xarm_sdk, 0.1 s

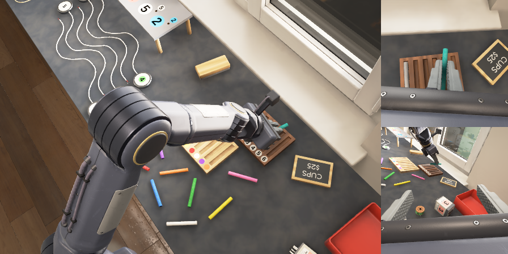R 381 -94 208, 53 83 -18, 82 -46 34, 110. L 601 325 78, 62 1 -78, 2 -100 0, 8. Camera 305 15 931, 11 44 -89, 89 -44 -11
right.set_servo_cartesian([381.1, -93.6, 208.1, 117.4, -67.3, 121.7])
right.set_gripper_position(850)
left.set_servo_cartesian([601.4, 325.1, 78.4, -180.0, -38.4, 0.9])
left.set_gripper_position(62)

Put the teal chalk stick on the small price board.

right.set_servo_cartesian([381.5, -94.1, 207.8, 117.3, -67.3, 121.8])
left.set_servo_cartesian([615.3, 285.0, 83.6, -180.5, -38.7, -7.8])
left.set_gripper_position(49)
